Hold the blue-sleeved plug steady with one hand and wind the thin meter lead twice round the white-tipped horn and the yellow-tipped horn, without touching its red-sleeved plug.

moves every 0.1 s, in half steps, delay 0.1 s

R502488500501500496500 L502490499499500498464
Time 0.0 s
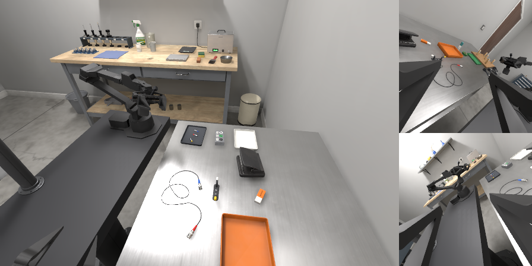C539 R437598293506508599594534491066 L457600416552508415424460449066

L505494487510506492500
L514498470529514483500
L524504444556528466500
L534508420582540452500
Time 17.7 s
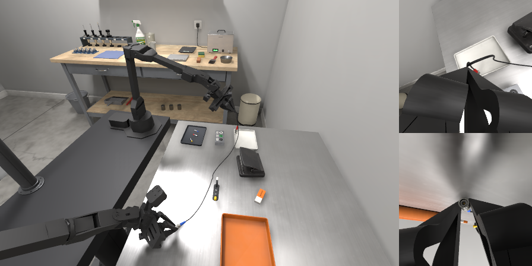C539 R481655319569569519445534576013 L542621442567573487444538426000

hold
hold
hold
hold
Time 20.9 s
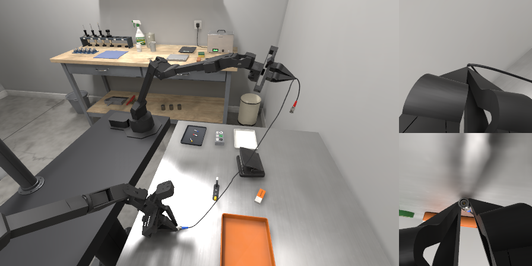C539 R481655318570569481490536593013 L579561398591517462463575446000

L515518465498504493500
hold
L496468491496502491500
hold
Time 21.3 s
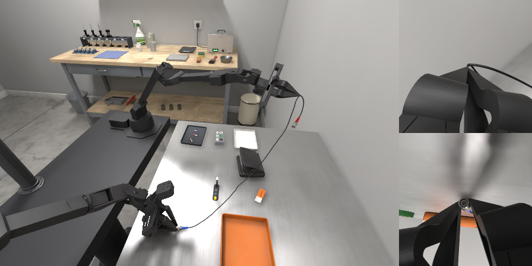C539 R481655318570569481490536593013 L584573392590518460461575447000

hold
hold
hold
L483476510504500509500
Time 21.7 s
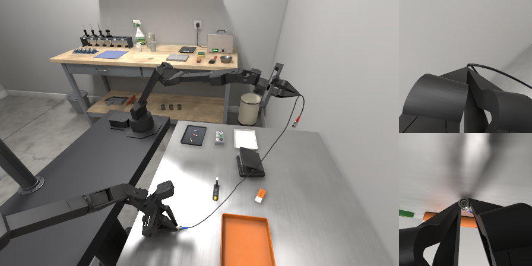C539 R481655318570569481490536593013 L584573392590517460462575447000

L468490527510498527500
L441502553517494549500
L416500582519490564500
L389482604518484568500
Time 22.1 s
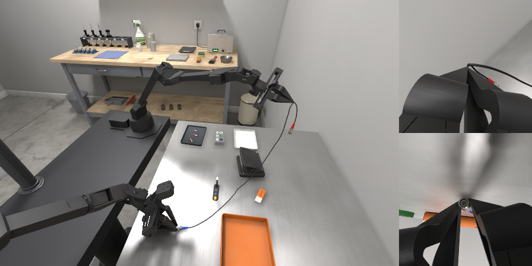C539 R481655318570569481490536593013 L580582394584539463446569452000

L375476613515482565500
L373480615505478547500
L377498612495476528500
L391516613487472509500
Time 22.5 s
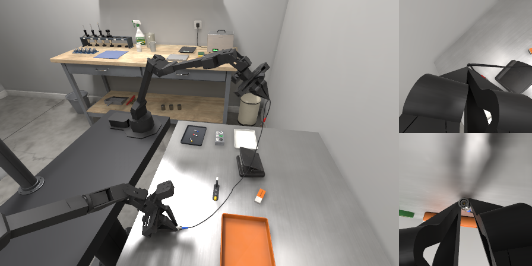C539 R481655318570569481490536593013 L565586408567569473429551452000

L405530617484468500500
L423546619484466498500
L436560616484466496500
L450572609489470495500
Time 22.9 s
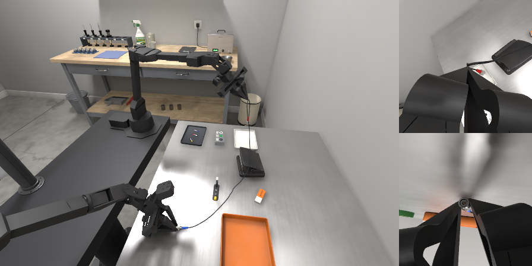C539 R481655318570569481490536593013 L548597427566573480435541436000

L463580600491474494500
L475572582496480493500
L486554566498484493500
L493524544
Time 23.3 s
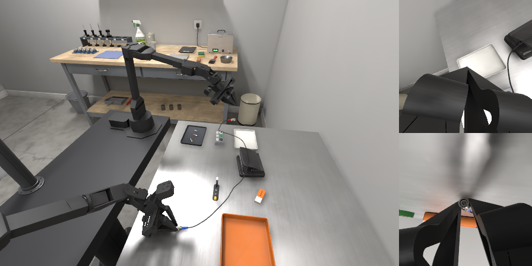C539 R481655318570569481490536593013 L542614441567573486444538427000

L498496524498494491500
hold
hold
L501472504
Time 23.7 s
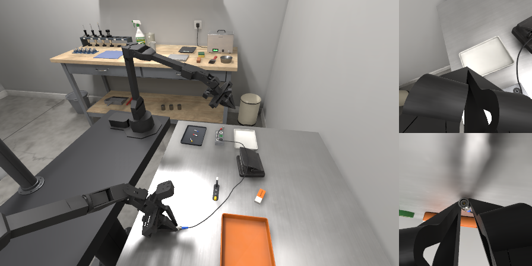C539 R481655318570569481490536593013 L541619445568573488446538425000

R507474506503500495500 L504478499500500494500
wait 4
L488480489495498497530
L470482480490498498500
L442490467485496500500
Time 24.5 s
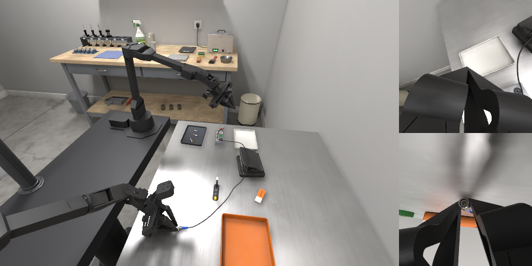C539 R481655318570569481490536593013 L541619445568573488446538425007

L420492457482496500500
L407496452479496501500
L403498451477496501500
L405498452477496502500
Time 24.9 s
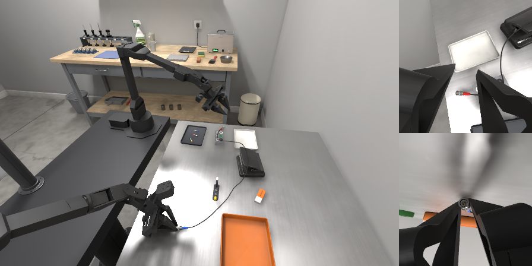C539 R481655318570569481490536593013 L531622440565574485447530420030

L407496452477494501500
L418496457479496501500
L433494463484498500500
L457490475
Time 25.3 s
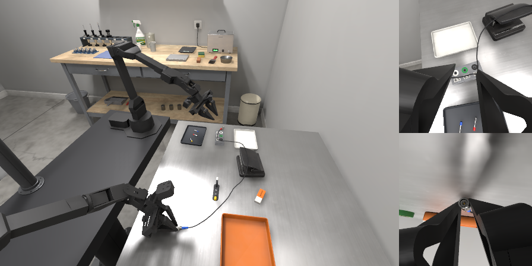C539 R481655318570569481490536593013 L516624433563574478449518416030

hold
L491484494
hold
L501486496497500495490
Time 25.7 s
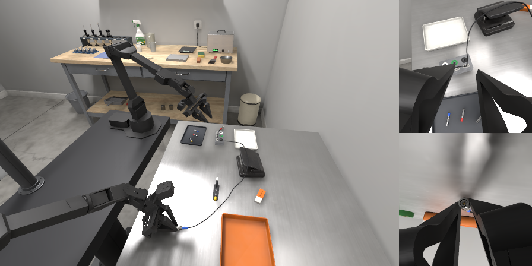C539 R481655318570569481490536593013 L511625430562575476449514415030

L510498492496498499500
L519514488493496504500
L535540482491494510500
L551554476488492514500
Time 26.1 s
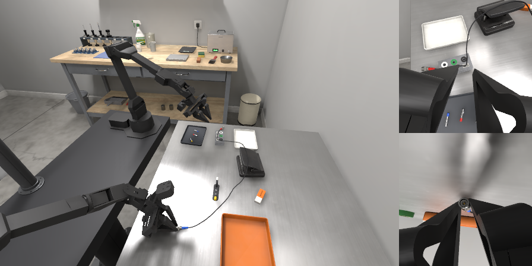C539 R481655318570569481490536593013 L511627430561575476450513414020

L562562474487490517500
L566562475487488517500
L561554480488490516500
L553542484489492512500
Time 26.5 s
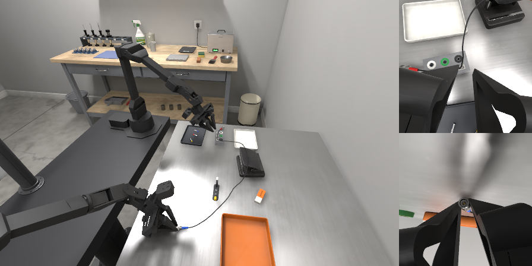C539 R481655318570569481490536593013 L517639426553581474452503412020

L541522492492494506500
hold
L519492497
L515486498
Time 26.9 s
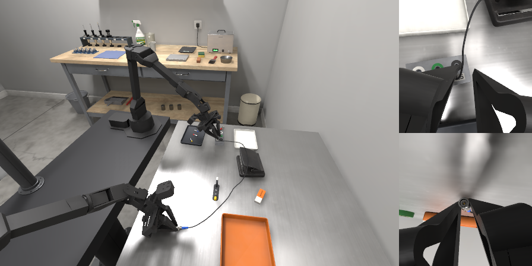C539 R481655318570569481490536593013 L522647424548583472455496411020

L515486500
L518496502
L523508506
L523516508
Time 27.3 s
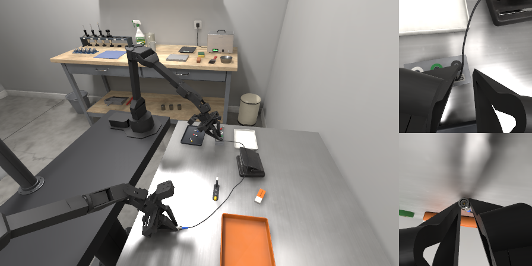C539 R481655318570569481490536593013 L522647424547584472455496411020

L519516507
L516510504
L510506502
L505508503
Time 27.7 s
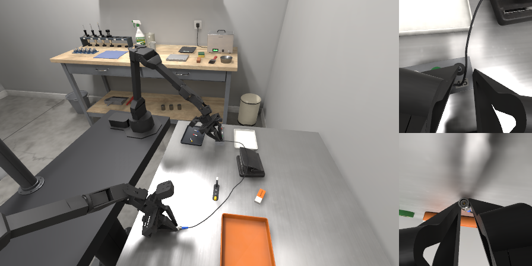C539 R481655318570569481490536593013 L524650425548583472455496411020

L503506505
hold
hold
L496508509
L489512510
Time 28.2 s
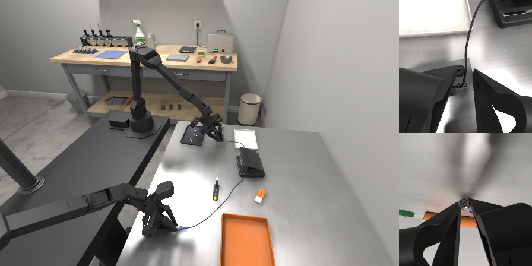C539 R481655318570569481490536593013 L525650424550582472456496411020

L489516512
L489522512
hold
hold
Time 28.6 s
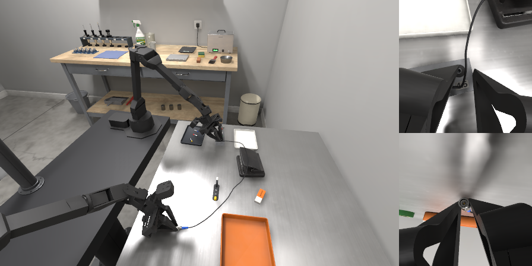C539 R481655318570569481490536593013 L525650424551581471456496410020

hold
L491514510
L496508509
L498502508
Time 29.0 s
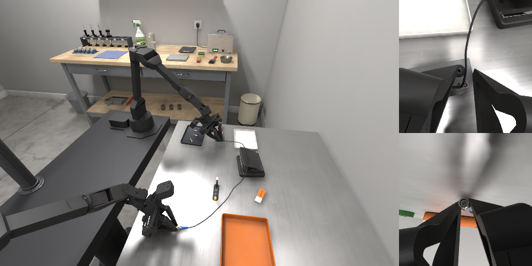C539 R481655318570569481490536593013 L525650425552581471456496410020

L500498508503500505480
hold
hold
hold
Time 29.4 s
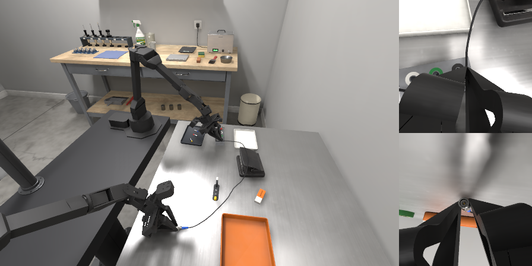C539 R481655318570569481490536593013 L525650425550582472455496411001

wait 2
L507474514500498498500
L513448522501498496500
L521406530502496492500
L535362533502496484500
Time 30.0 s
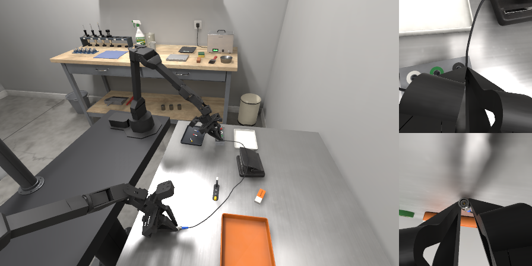C539 R481655318570569481490536593013 L524650425548583472455496411001

L540334522502496476500
L541326508504500474500
L543324492505502472500
L547322479505504472500
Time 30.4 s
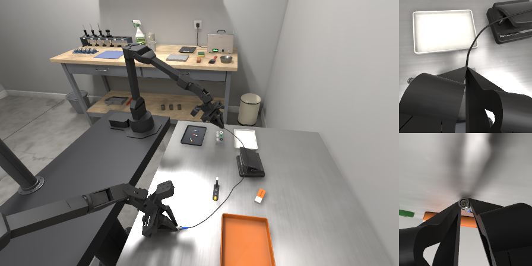C539 R481655318570569481490536593013 L528633429553581475457500410001

L546322464505506472500
L544322455505508472500
L543326451505510472500
L544330449504512474500
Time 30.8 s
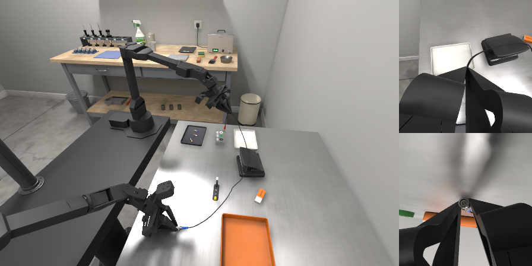C539 R481655318570569481490536593013 L535611426560576477455509411001

L546340448505514479500
L543350451508514485500
L531366467510516486500
L514390487511514488500
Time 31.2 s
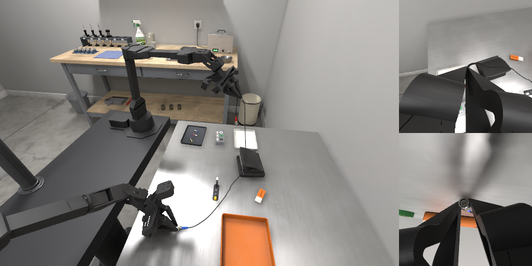C539 R481655318570569481490536593013 L542588419566571476451516414001

L488446522509508490500
L470504554506500491500
L464548580504492493500
L466568595500486492500
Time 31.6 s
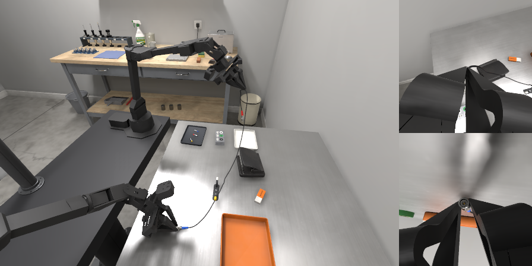C539 R481655318570569481490536593013 L542582419566572476446522419001

L479586592500484492500
L487594583500484492500
L495582569500486492500
L499558555498488491500
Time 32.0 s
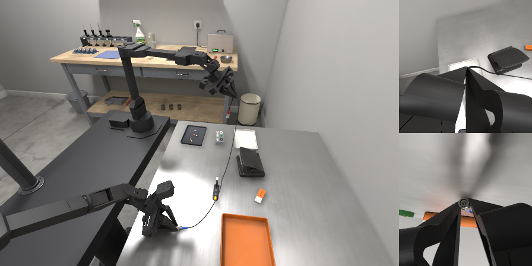C539 R481655318570569481490536593013 L539598432567572482452524415001

L501524537
L501498523498494491500
hold
hold
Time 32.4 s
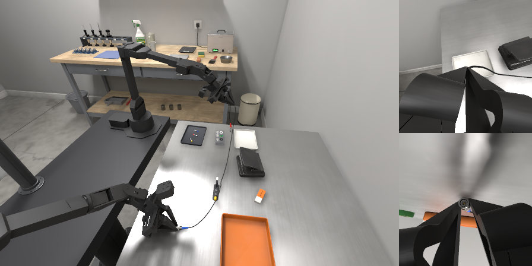C539 R481655318570569481490536593013 L538609438568571485456524413001

hold
L476474496496500493500
L447476489493500494500
L404480478491502496500
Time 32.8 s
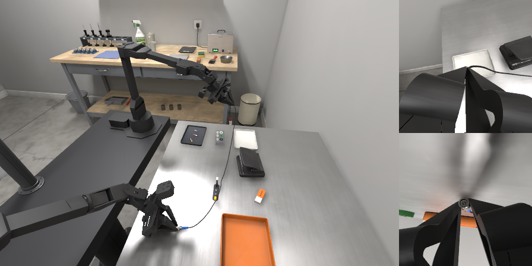C539 R481655318570569481490536593013 L538610439569571486457524413001

L371484464489506495500
L351488455489512495500
L344488449489516495500
L357488427490524498500
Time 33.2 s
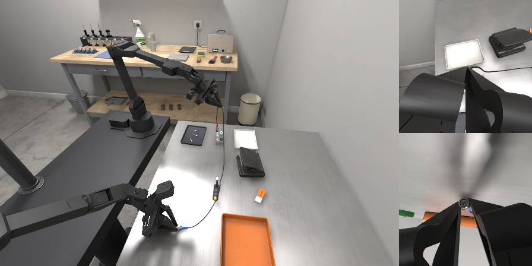C539 R481655318570569481490536593013 L524611436568571482456520412001

L376486401492534498500
L404484371494542499500
L428480352495544497500
L449476341495544497500
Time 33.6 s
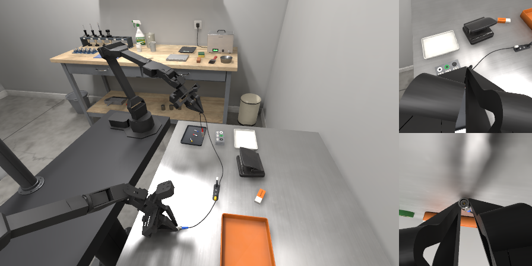C539 R481655318570569481490536593013 L501611421563571468442516420001

L469472336495542497500
L484470331495538497500
L491470329495536497500
L498470326495532495500
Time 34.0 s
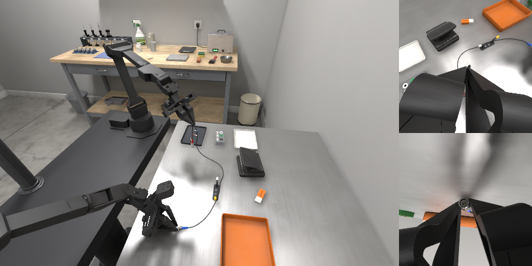C539 R481655318570569481490536593013 L494610400555571456427515434001

L502470325497530495500
L509470325497526495500
L514470326497524497500
L520472330495520497500
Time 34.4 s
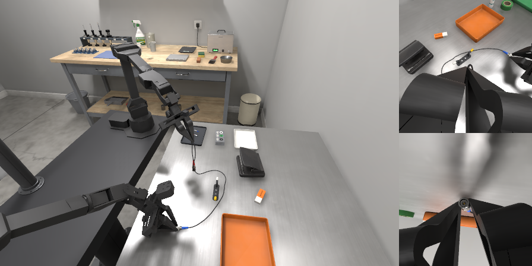C539 R481655318570569481490536593013 L494609371546571446416515448001

L525474333495516497500
L528480336495514497500
L531482335495512497500
L534486331495512497500
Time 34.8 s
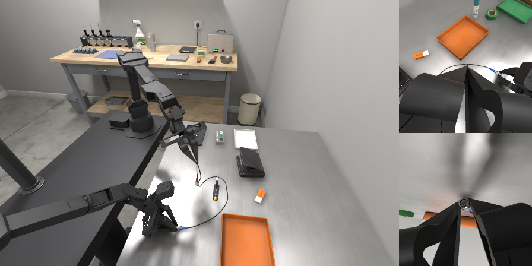C539 R481655318570569481490536593013 L498609345540571442411515456001

L536488330491510494500
L542494331477508486500
L554498342461506476500
L581492388452498469500
